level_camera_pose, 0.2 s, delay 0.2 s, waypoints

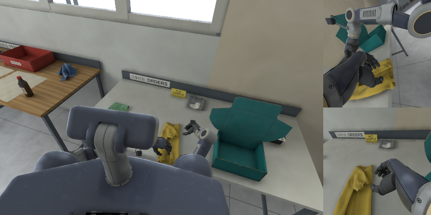R 186 822 708, -58 77 27, 42 0 91, 34, tips 15 22 125, 21 71 126, 4 71 125, -12 72 122, -27 74 109. L 48 864 562, 34 94 0, -94 34 -3, 32, tips 15 -23 124, 21 -70 125, 4 -71 126, -12 -71 122, -27 -72 109. Base. Camera 923, 2 66 75, 100 -4 0
R546705427442577527542500591034t500500500i500500500m500500500r500500500l500500500 L512716391534594500406534497032t500500500i500500500m500500500r500500500l500500500 B500500500

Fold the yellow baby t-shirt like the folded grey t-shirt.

R546706427441576527542500591035 L506709390534594503406534491033i500499501 B500500501
